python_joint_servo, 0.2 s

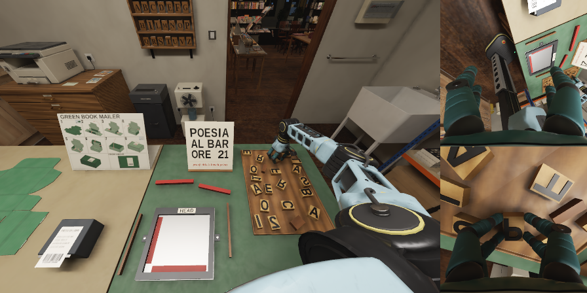R joints 46 57 -50 50 72 -77 -103, 484 -545 36, 0 0 -100, -1 100 0, 31, tips 19 -24 131, 19 24 130, -19 23 131, -19 -24 131. L joints 95 119 -71 117 -57 110 -36, 245 432 349, 0 -39 -92, 72 -64 27, 112, tips 19 66 131, 19 -66 131, -19 -66 131, -19 66 131. Torso joints 800. Base. Camera 127 -35 654, 65 -30 -70, -42 -91 0
right.servo_j([0.802, 0.997, -0.874, 0.879, 1.257, -1.338, -1.799])
right.gripper.move(0.031)
right.move_thumb(0.019, -0.024, 0.131)
right.move_index(0.019, 0.024, 0.130)
right.move_middle(-0.019, 0.023, 0.131)
right.move_ring(-0.019, -0.024, 0.131)
left.servo_j([1.650, 2.071, -1.244, 2.046, -0.990, 1.911, -0.623])
left.gripper.move(0.112)
left.move_thumb(0.019, 0.066, 0.131)
left.move_index(0.019, -0.066, 0.131)
left.move_middle(-0.019, -0.066, 0.131)
left.move_ring(-0.019, 0.066, 0.131)
torso.move(0.800)
base.move(0.000, 0.000, 0.000)

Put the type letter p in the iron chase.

right.servo_j([0.821, 1.052, -0.877, 0.968, 1.275, -1.390, -1.750])
right.gripper.move(0.016)
right.move_thumb(0.019, -0.015, 0.128)
right.move_index(0.019, 0.010, 0.126)
right.move_middle(-0.019, 0.009, 0.127)
right.move_ring(-0.019, -0.010, 0.126)
left.servo_j([1.650, 2.072, -1.244, 2.046, -0.990, 1.911, -0.624])
